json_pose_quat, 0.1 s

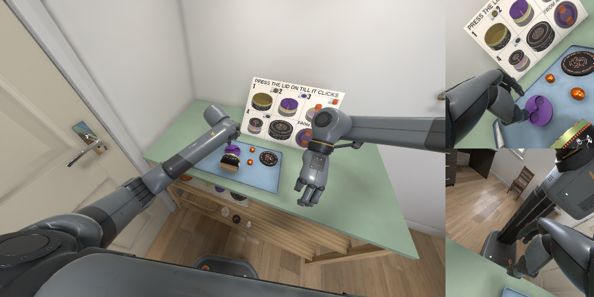R 371 -222 953, -7 1 -100, -96 29 6, 61, tips 17 8 124, 27 85 125, 6 86 125, -13 40 66. L 631 37 890, -1 0 -100, -92 39 1, 18, tips 17 -22 124, 26 -70 125, 6 -44 75, -13 -40 67. Base. Camera 127 11 1401, 65 9 -75, 14 -99 0
{"right": {"position": [0.371, -0.222, 0.953], "rotation": [0.024, 0.596, -0.803, -0.022], "gripper": 0.061, "thumb": [0.017, 0.008, 0.124], "index": [0.027, 0.085, 0.125], "middle": [0.006, 0.086, 0.125], "ring": [-0.013, 0.040, 0.066]}, "left": {"position": [0.631, 0.037, 0.890], "rotation": [0.003, 0.554, -0.832, -0.001], "gripper": 0.018, "thumb": [0.017, -0.022, 0.124], "index": [0.026, -0.070, 0.125], "middle": [0.006, -0.044, 0.075], "ring": [-0.013, -0.040, 0.067]}, "base": [0.000, 0.000, 0.000]}

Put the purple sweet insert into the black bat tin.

{"right": {"rotation": [0.024, 0.596, -0.802, -0.023], "gripper": 0.062, "ring": [-0.013, 0.040, 0.067]}, "left": {"position": [0.631, 0.036, 0.882], "gripper": 0.012, "thumb": [0.017, -0.028, 0.123], "index": [0.025, -0.065, 0.124], "middle": [0.006, -0.044, 0.074], "ring": [-0.013, -0.040, 0.066]}}
